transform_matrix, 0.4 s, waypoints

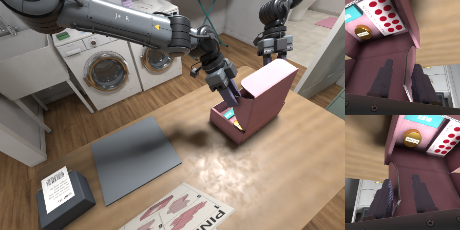R 406 -80 1030, 52 29 -80, -55 84 -5, 34. L 394 122 1029, 55 -23 -80, 44 89 5, 34. Base. Camera 658 -411 1418, -60 26 -76, 49 87 -9
right matrix: -0.655 -0.547 0.520 0.406 -0.465 0.835 0.294 -0.080 -0.595 -0.049 -0.802 1.030; gripper: 0.034
left matrix: -0.706 0.444 0.552 0.394 0.385 0.895 -0.226 0.122 -0.594 0.052 -0.803 1.029; gripper: 0.034
base: 0.000 0.000 0.000

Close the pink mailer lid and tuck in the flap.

right matrix: -0.132 -0.974 0.187 0.411 -0.827 0.212 0.521 -0.095 -0.546 -0.086 -0.833 1.030
left matrix: -0.229 0.941 0.248 0.396 0.805 0.327 -0.495 0.135 -0.547 0.087 -0.833 1.029
